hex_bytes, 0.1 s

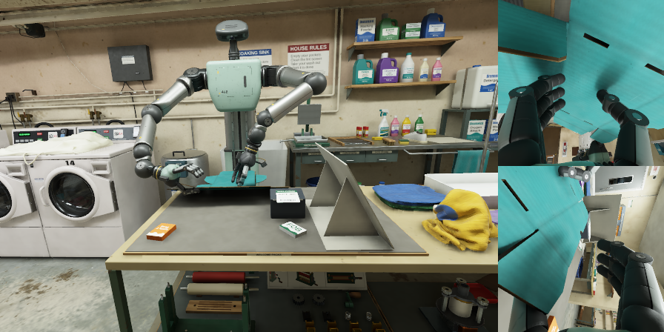R -218 288 938, 95 20 -22, 20 -98 -4, 50, tips 0 -35 145, 23 33 146, 0 33 146, -23 33 146. L -60 344 1089, -39 91 -14, 18 -8 -98, 50, tips 0 34 145, 23 -33 146, 0 -33 146, -23 -33 147. Base. Camera 1222, -1 24 97, 100 4 0

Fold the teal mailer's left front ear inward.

7F87CE82489080280399E80080080080080080080080080080080080080E8258348C783C7AE9A6800800800800800800800800800800800800800800800
